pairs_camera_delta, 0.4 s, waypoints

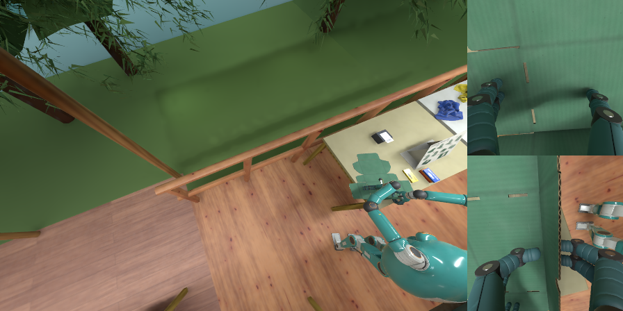R 1469 390 1437, 6 36 93, 4 93 -36, 17, tips 0 -15 129, 12 20 130, -12 20 130. L 1342 323 1505, 6 33 94, 99 7 -9, 126, tips 0 75 145, 12 -74 147, -12 -74 146. Base. Camera 1616, -7 -38 -92

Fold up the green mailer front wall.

R: position x=+1 y=-1 z=+2 rotation rx=-0.2 ry=+0.1 rz=+0.0 grip=-5 thumb thumb_x=+0 thumb_y=+6 thumb_z=+0 index index_x=+0 index_y=+0 index_z=+0 middle middle_x=+0 middle_y=+0 middle_z=+0 | L: position x=+0 y=+6 z=+9 rotation rx=-0.2 ry=-0.8 rz=+1.3 thumb thumb_x=+0 thumb_y=+0 thumb_z=+0 index index_x=+0 index_y=+1 index_z=+0 middle middle_x=+0 middle_y=+0 middle_z=+0 | base forward=+0 left=+0 turn_left=+0.0
